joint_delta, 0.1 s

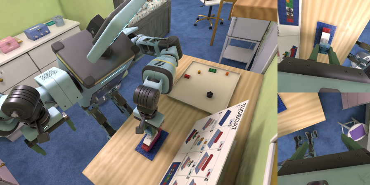R joints 48 102 25 131 125 -109 48, 301 -379 224, 0 0 -100, 0 -100 0, 110. L joints 142 -6 -94 71 -72 90 -7, 498 -104 127, -1 0 -100, -99 -12 1, 31. Torso joints 284. Base. Camera 743 -357 718, -52 47 -71, 75 66 -11

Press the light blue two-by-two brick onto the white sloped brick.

L494494498498494491499470 B500500500
